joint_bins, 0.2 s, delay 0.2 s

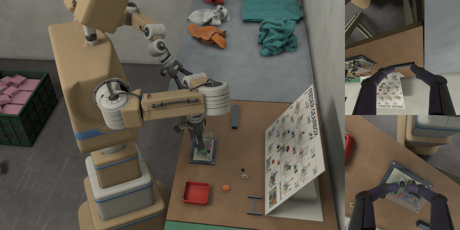R joints 96 21 -114 116 -67 -6 91, 315 -176 57, 0 0 -100, -2 100 0, 12, tips 0 -15 130, 0 14 131. L joints 71 43 -87 123 -48 -36 15, 409 113 108, 46 -46 -76, 71 71 0, 35, tips 0 26 146, 0 -25 147. Torso joints 496. Base. Camera -66 -1200 1196, 21 72 -66, 94 -33 -7

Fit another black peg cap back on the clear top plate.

130 128 129 130 127 130 130 25 128 128 128 128 128 128 128 128 128 128 128 128 128 70 128 128 128 128 128 128 128 128 128 128
